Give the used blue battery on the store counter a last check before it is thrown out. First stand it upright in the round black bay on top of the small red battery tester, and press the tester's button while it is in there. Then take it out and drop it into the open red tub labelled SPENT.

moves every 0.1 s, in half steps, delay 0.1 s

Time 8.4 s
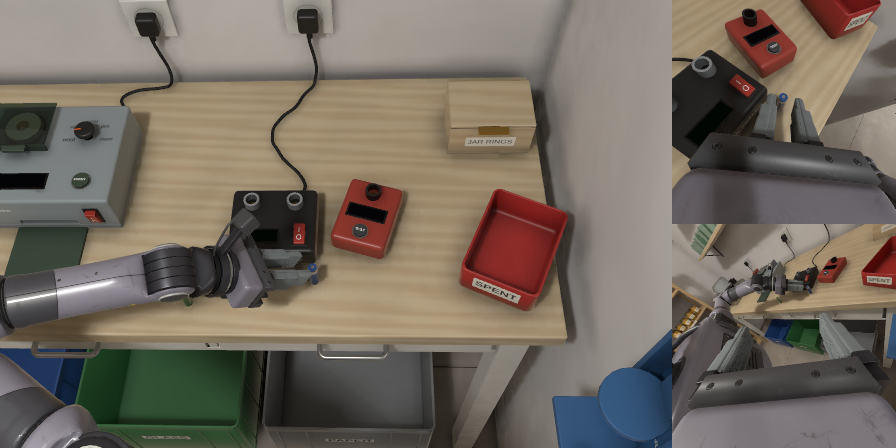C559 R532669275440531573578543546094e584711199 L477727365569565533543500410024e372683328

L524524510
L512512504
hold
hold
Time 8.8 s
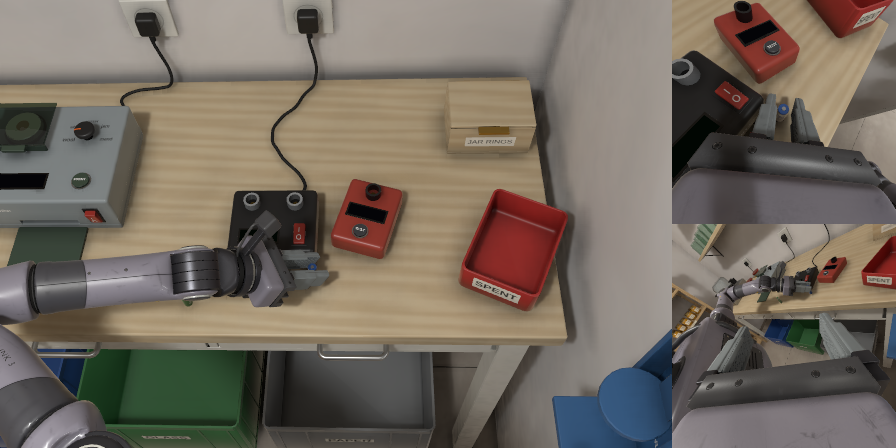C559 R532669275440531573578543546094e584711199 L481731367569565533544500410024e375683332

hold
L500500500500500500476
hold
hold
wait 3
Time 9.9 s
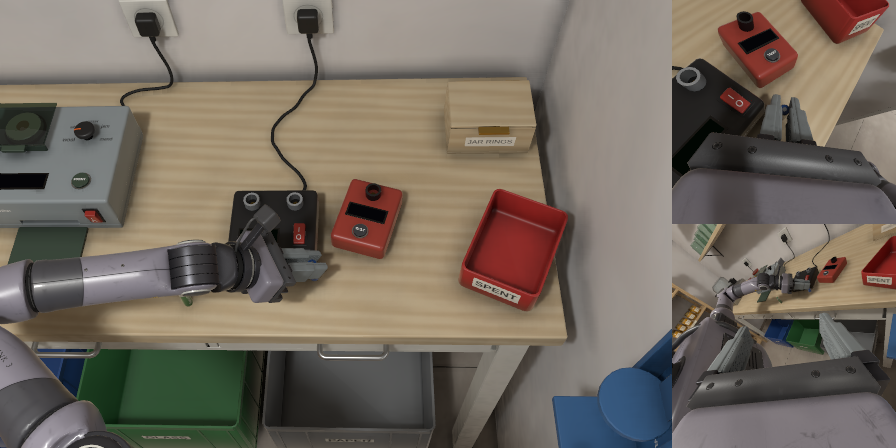C559 R532669275440531573578543546094e584711199 L481726367569565533544500410013e375683332

L529422543500480500500
L547448567500474500500
L558476583500472500500
L564492591500472500500e585490558
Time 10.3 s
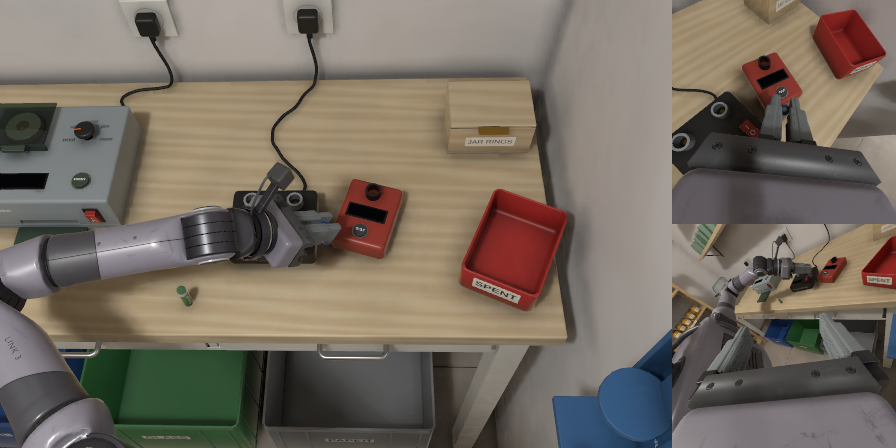C559 R532669275440531573578543546094e584711199 L490713380561565545559500419013e386681342

L562500589500474500500e585488550
L558504585500478498500e585490542
L549512571500484500500e567494529
L533522547502492500500
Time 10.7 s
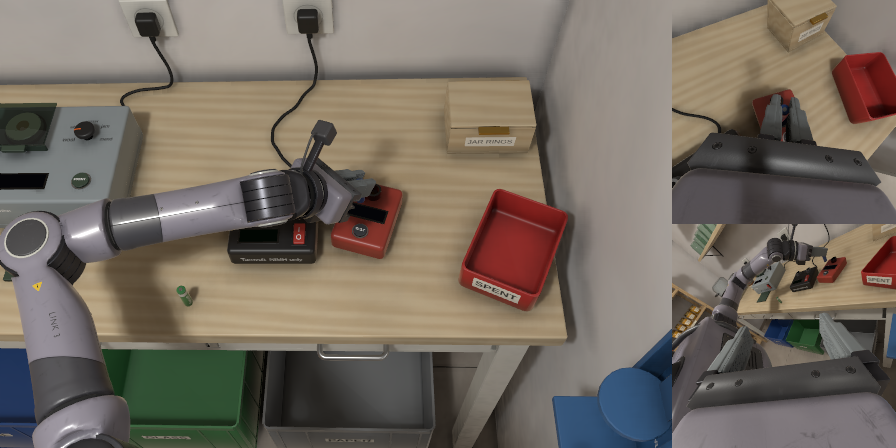C559 R532669275440531573578543546094e584711199 L500713396554565553570500429013e399680349

L516522522
L504514508
hold
hold
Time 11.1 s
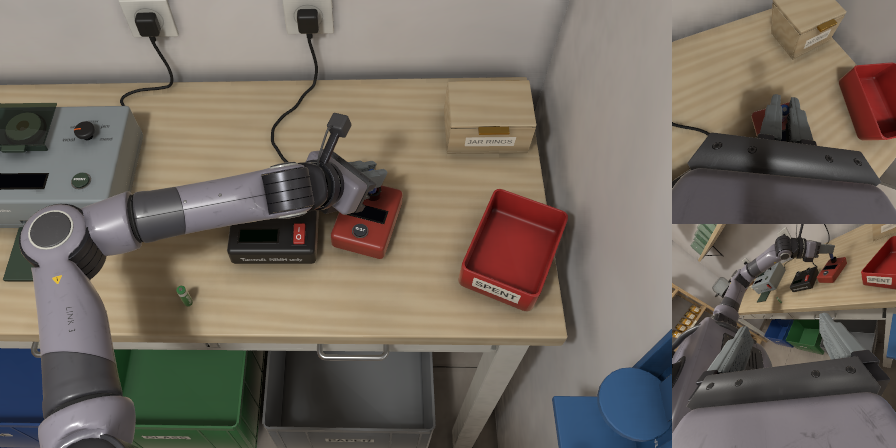C559 R532669275440531573578543546094e584711199 L504716401553565555572500430013e406680352

hold
L500502502
L502502508
L502502508
L502506504
L500510502
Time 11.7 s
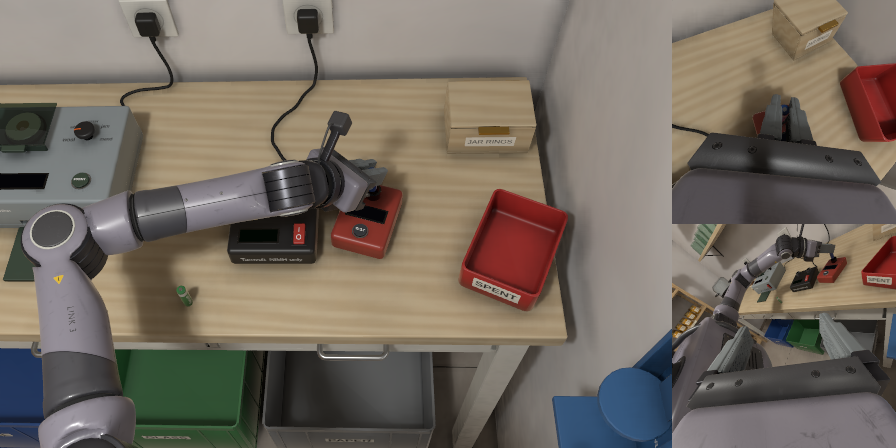C559 R532669275440531573578543546094e584711199 L504716402553565555572500430013e406680352

L500512500
L500512500
L500512500
L500512500
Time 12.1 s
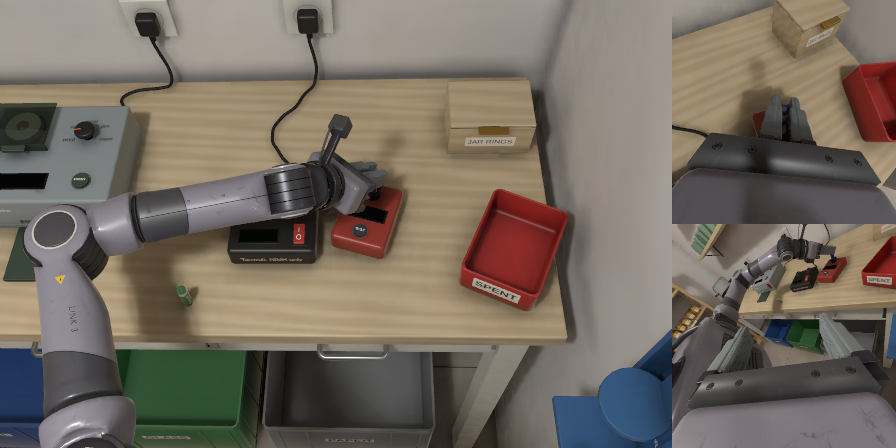C559 R532669275440531573578543546094e584711199 L504719402553565555572500430013e406681352

L500512500
L500510500
hold
hold
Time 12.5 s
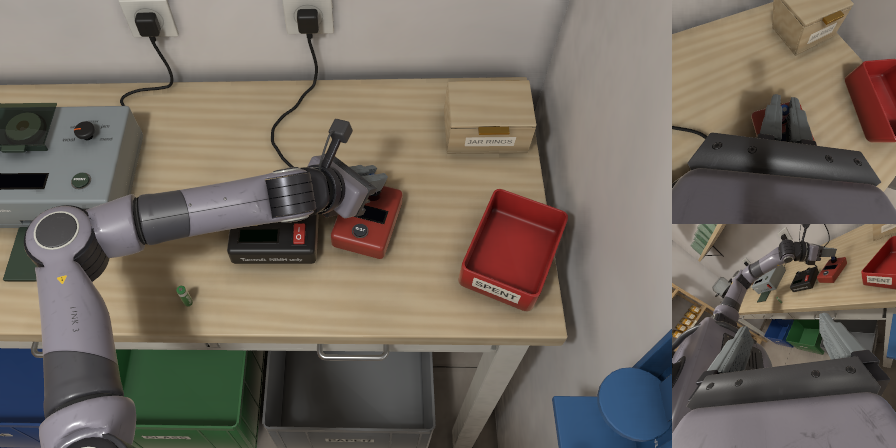C559 R532669275440531573578543546094e584711199 L504721402553565555572500430013e406681352

hold
L500500500500500500526
hold
hold
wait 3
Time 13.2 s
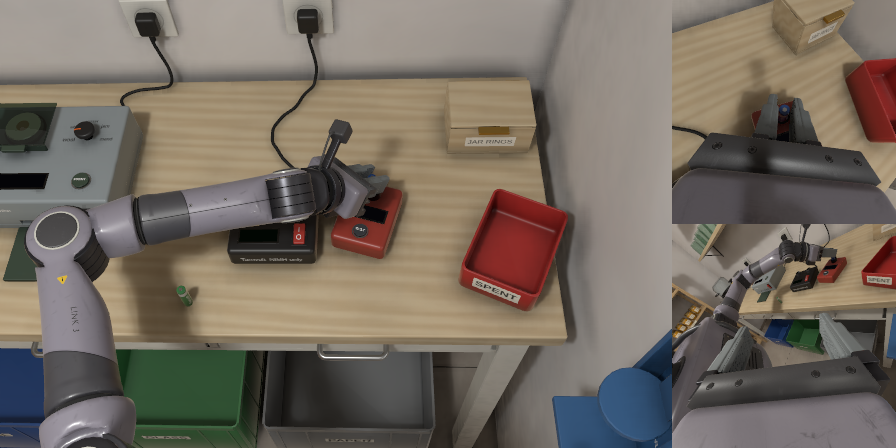C559 R532669275440531573578543546094e584711199 L504721402553565555572500430039e406681352

L498496496
L488484488
L480474480
L477472476
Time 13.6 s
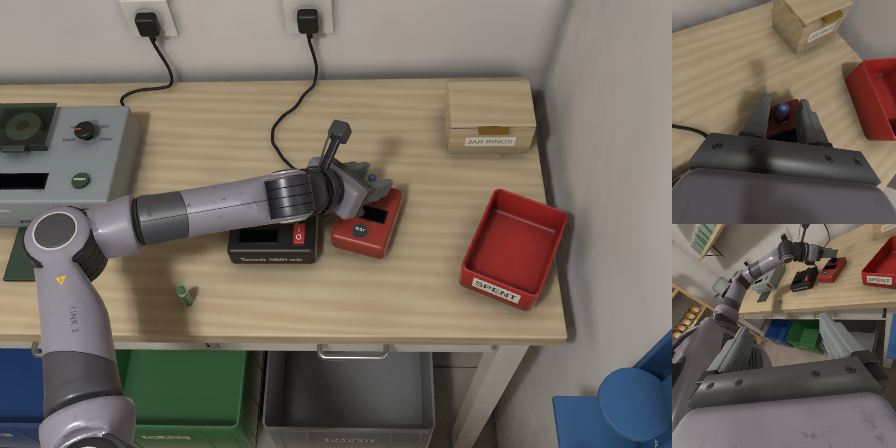C559 R532669275440531573578543546094e584711199 L503720401553565555572500430039e405681352

L480478480
L488488490
hold
hold
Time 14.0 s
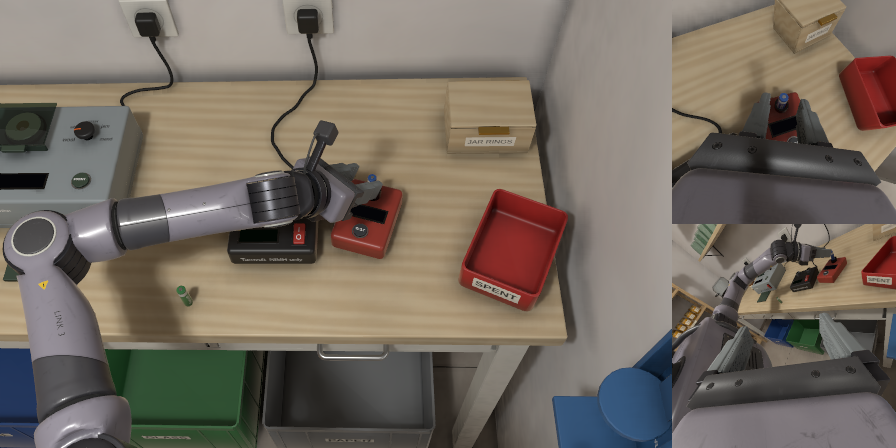C559 R532669275440531573578543546094e584711199 L499715397553565555572500430039e401680350

L500506486500500500462
L499512470
L497518460
L497520460
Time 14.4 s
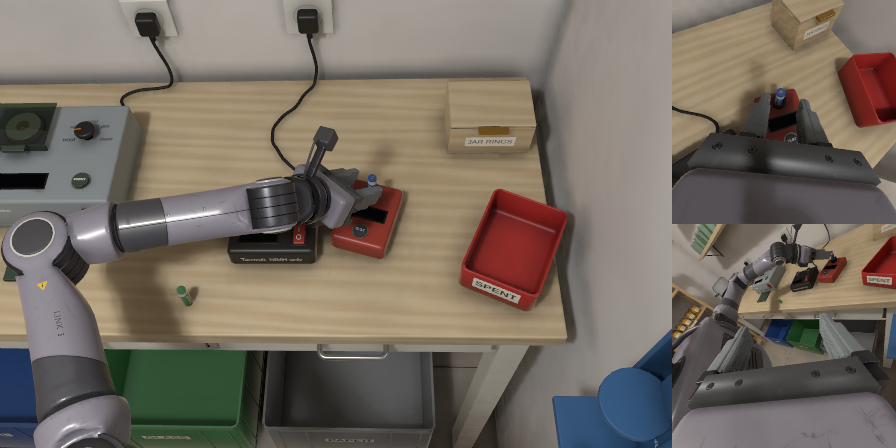C559 R532669275440531573578543546094e584711199 L499716394553565555572500430027e400681350

L499524464
L499530470
L498532480
L498530488498500500500
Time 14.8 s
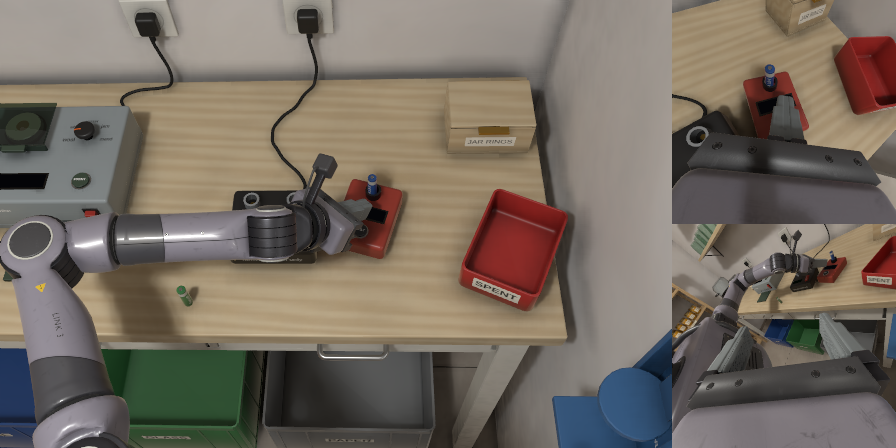C559 R532669275440531573578543546094e584711199 L499722386553565555572501430000e399683349

L498526494
L500520498
hold
L500504500
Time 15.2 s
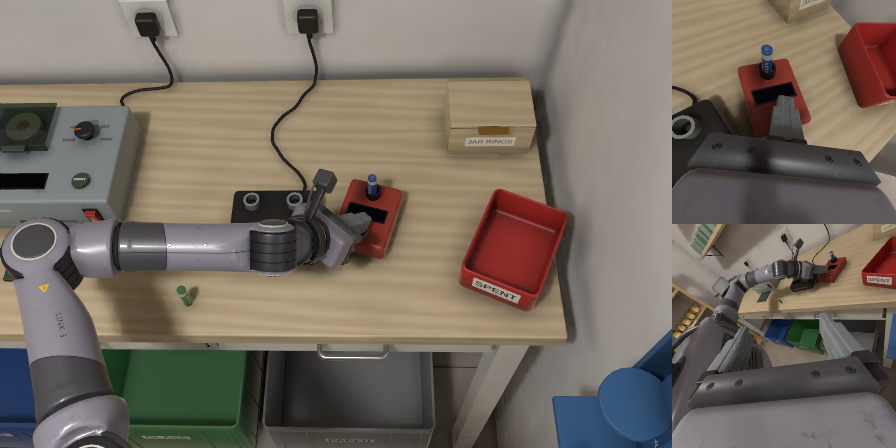C559 R532668275440531573578543546094e584711199 L498727385553565555572500430000e399683349

hold
hold
L500486502500500500540
L500470506500500500540
L502460514500500500540
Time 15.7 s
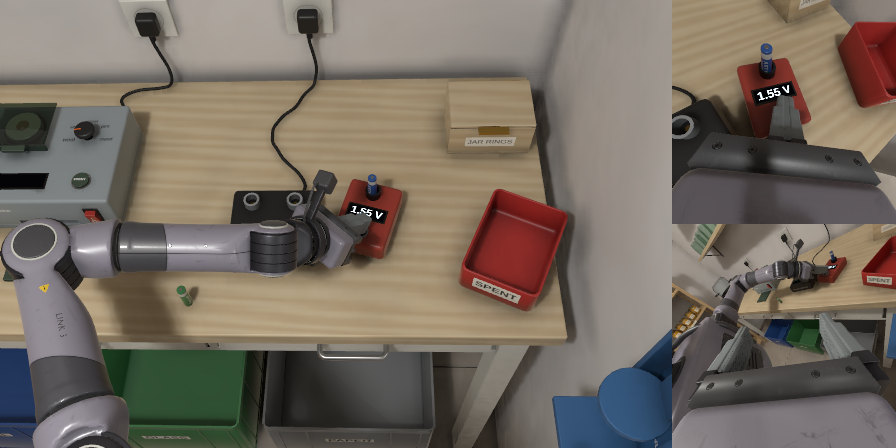C559 R532669275440531573578543546094e584711199 L498726385553565555572500430000e398683349

L502462524500500500540
L501470534500500500530
L503478540
L505486544e514490504
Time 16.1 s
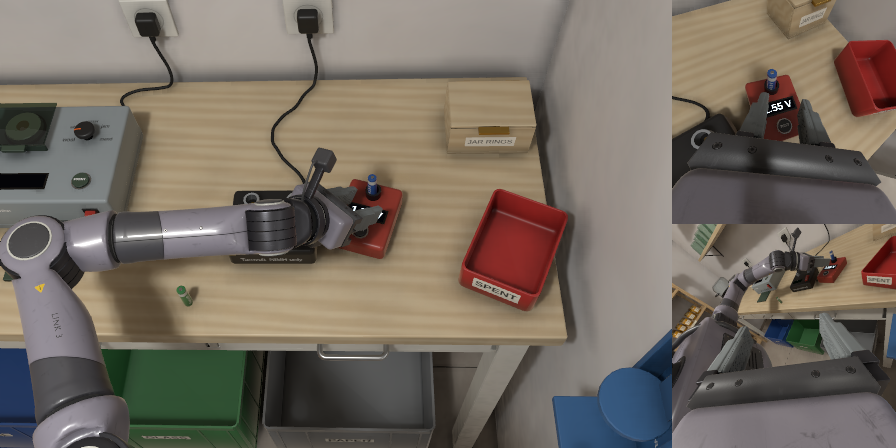C559 R532669275440531573578543546094e584711199 L498719389553565555572500430042e399682349

L509492542e514490504
L515504536
L519516532
L519522524
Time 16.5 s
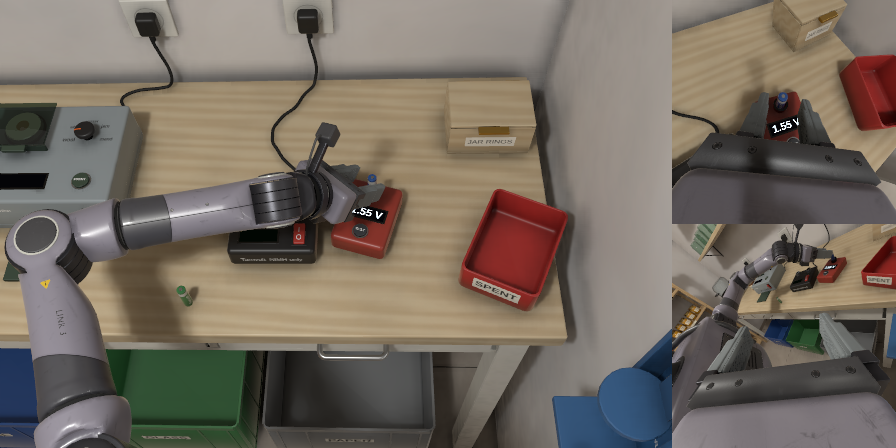C559 R532669275440531573578543546094e584711199 L501718399553565554572500430042e404681351

L516520518
L510512510
hold
hold
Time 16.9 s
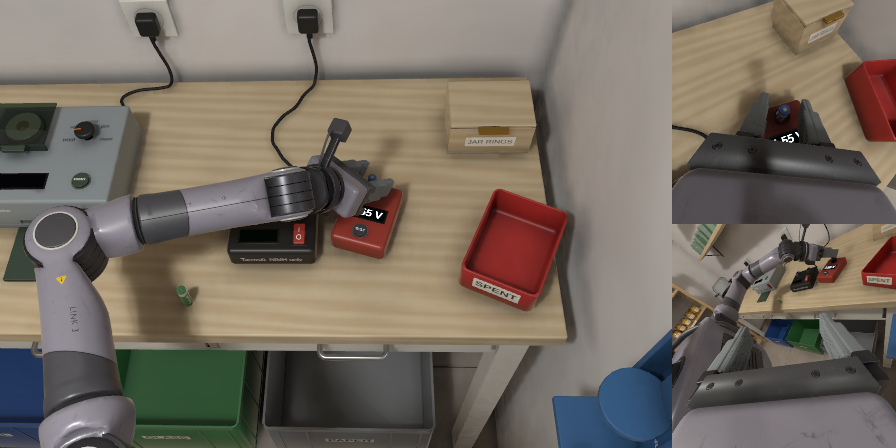C559 R532669275440531573578543546094e584711199 L504721402553565554572500430042e406681352

hold
L500500500500500500460
L500500500500500500460
L500500500500500500460
hold
L500500500500500500460
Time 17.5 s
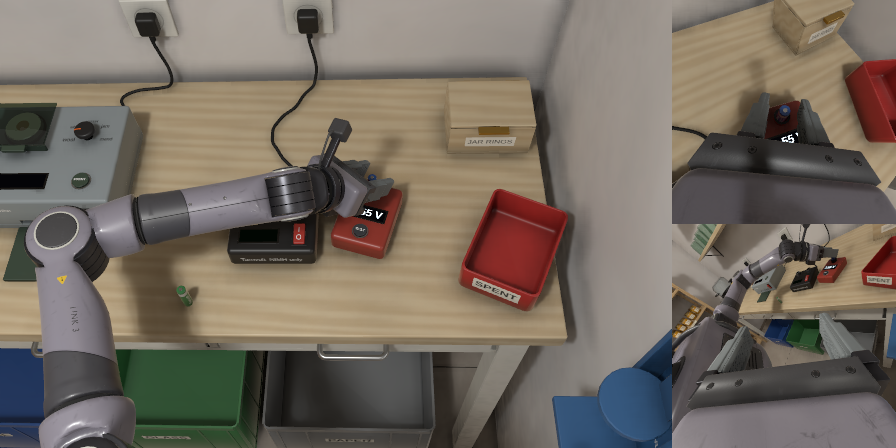C559 R532669275440531573578543546094e584711199 L504721402553565554572500430013e406681352

hold
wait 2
L500490500
L500476500
L502460500
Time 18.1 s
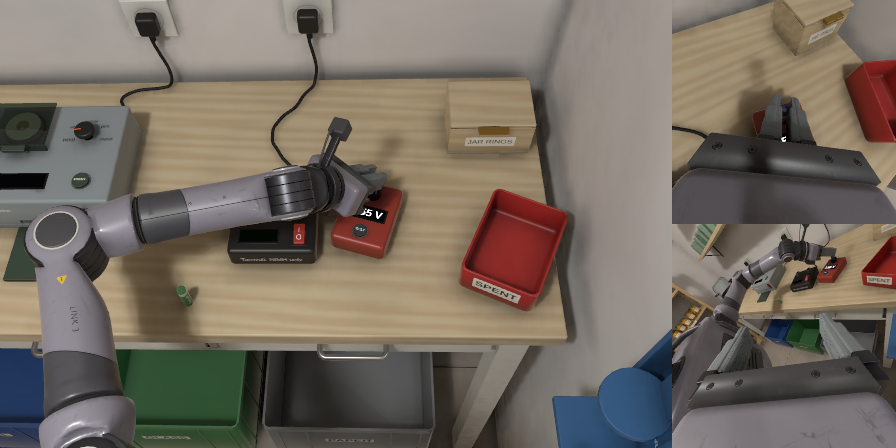C559 R532669275440531573578543546094e584711199 L504719402553565554572500430013e406681352

L504450498
L526452487
L561466469
L589482456502502500500e572482515
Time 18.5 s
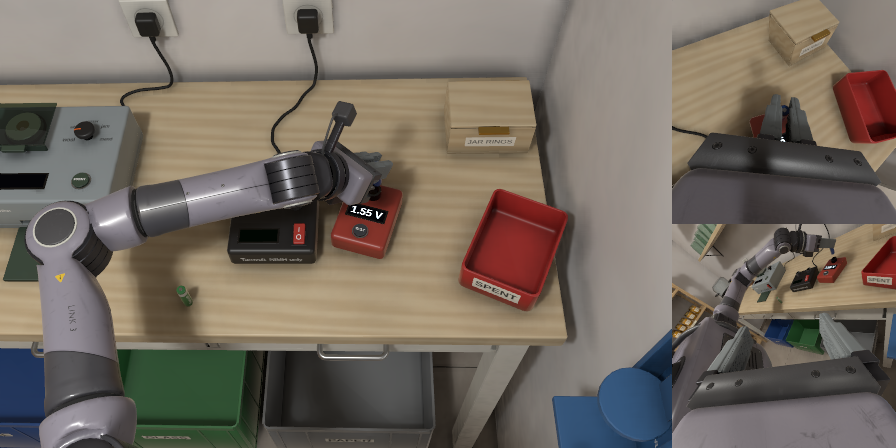C559 R532668275440531573578543546094e584711199 L507711400553565554572500430013e408679352

L599492452502504498500e582484514
L599496452
L601500450500502498500
L601502448502504498500
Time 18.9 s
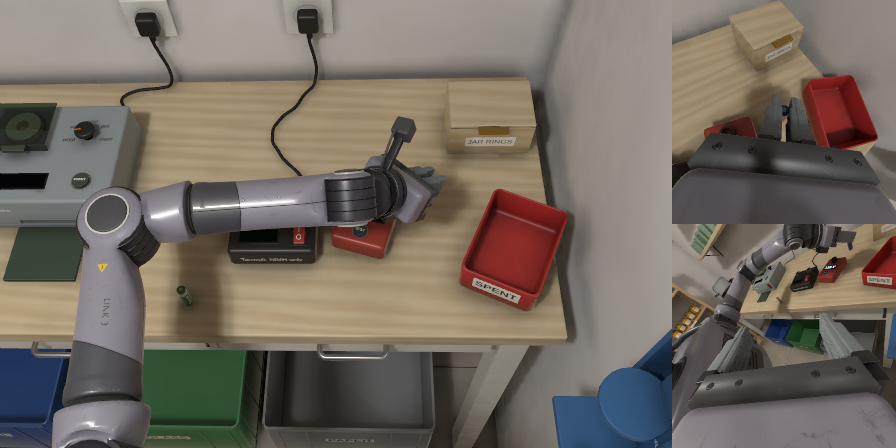C559 R532668275440531573578543546094e584711199 L530709390555564554570500429013e429676355

L599502450502504498500
L595514452502504498500
L589536456
L569554463500502498500
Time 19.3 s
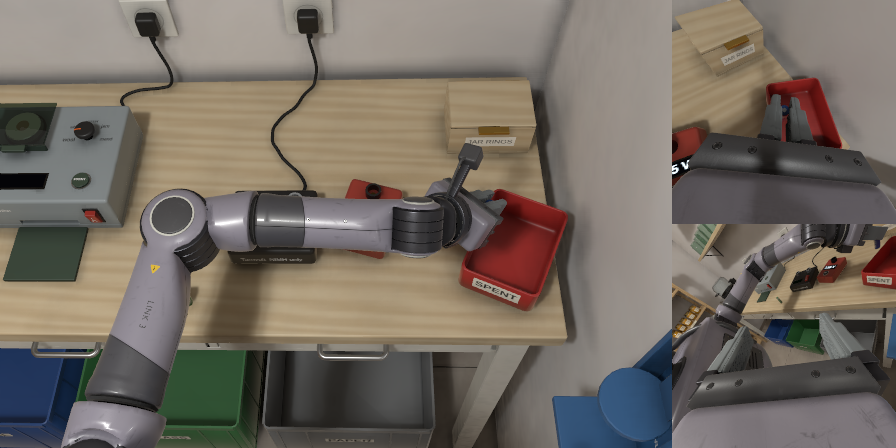C559 R532669275440531573578543546094e584711199 L548711381556563554569500427013e444677354

L542556477500502498500e542520489
L522542488
hold
hold
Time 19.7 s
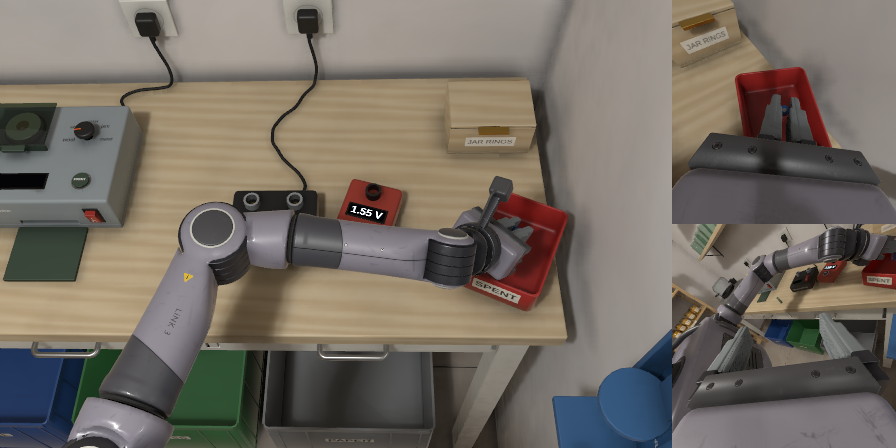C559 R532668275440531573578543546094e584711199 L557720377557562553568500427013e454681352

L498500500
hold
L500500500500500500538
hold
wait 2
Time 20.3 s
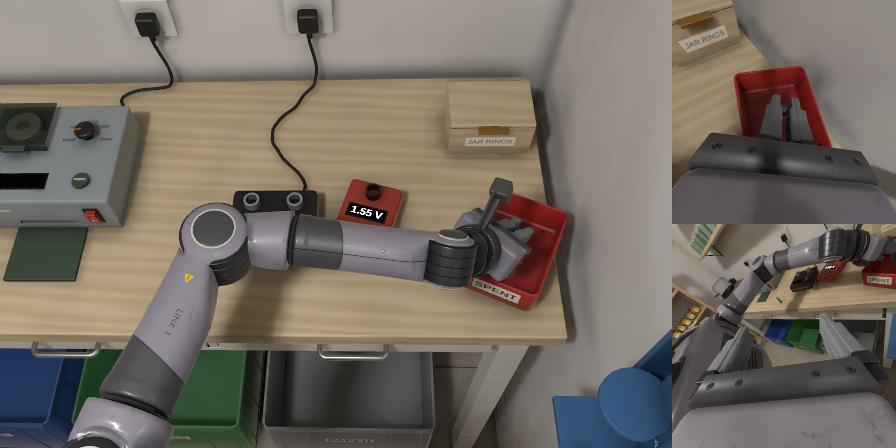C559 R532669275440531573578543546094e584711199 L557721377558562553568500427013e454681352

hold
hold
L496490498
L490470492
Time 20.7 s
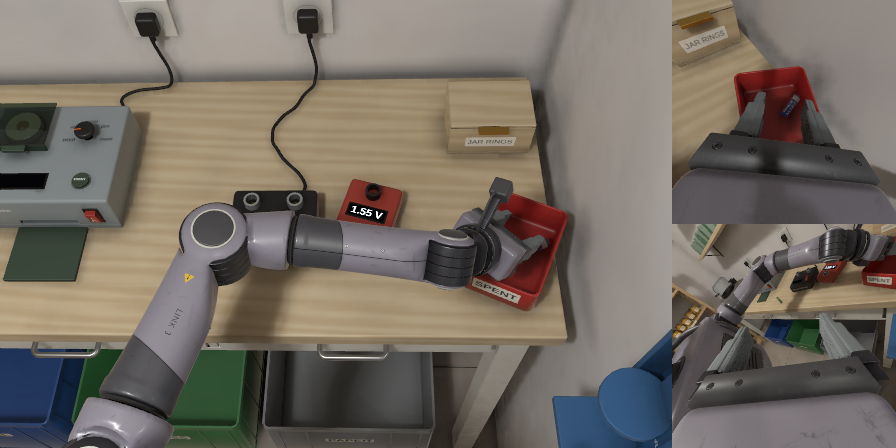C559 R532669275440531573578543546094e584711199 L557720377558562553568500427051e454681352

L478444482
L467426471
L457422461
L451426455
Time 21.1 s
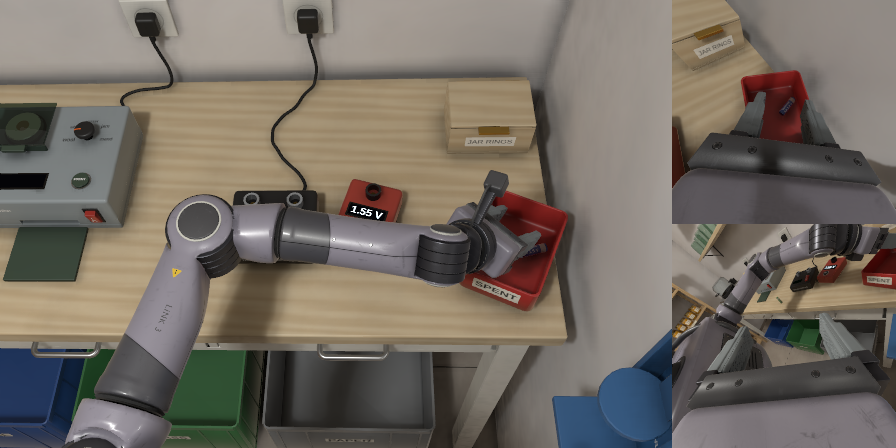C559 R532669275440531573578543546094e584711199 L551708372558562553568500427051e448675353

L453438457
L461452465e472470501
L476470478
L488486490
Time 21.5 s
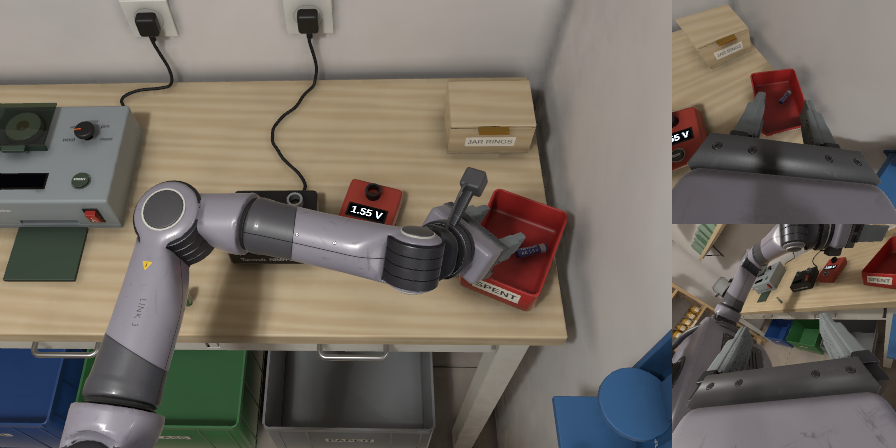C559 R532669275439531573578543546094e584711199 L543697365558562553568500427051e443671354

L498498498
hold
hold
hold
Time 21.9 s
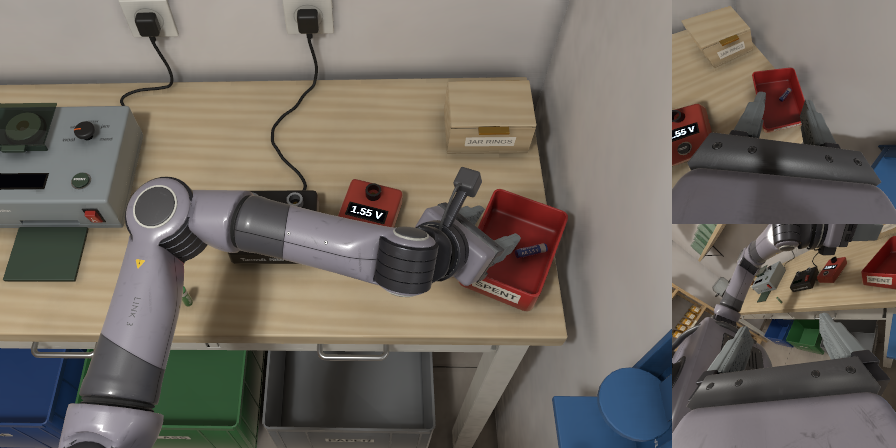C559 R532669275440531573578543546094e584711199 L542696363558562553568500427051e442669354

hold
hold
hold
hold
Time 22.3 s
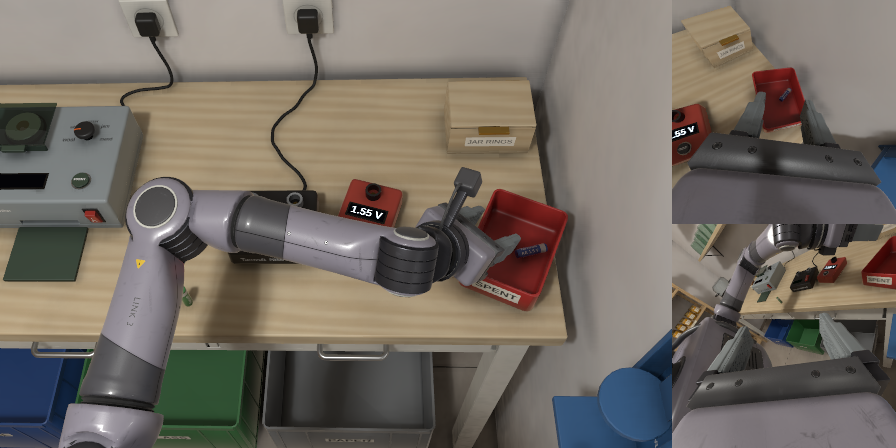C559 R532669275440531573578543546094e584711199 L542696363558562553568500427051e442669354

hold
hold
hold
hold
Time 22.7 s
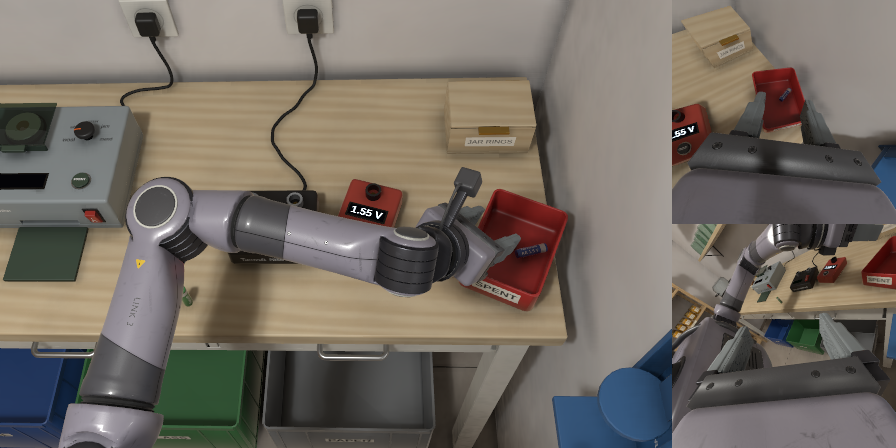C559 R532669275440531573578543546094e584711199 L542696363558562553568500427051e442669354

done
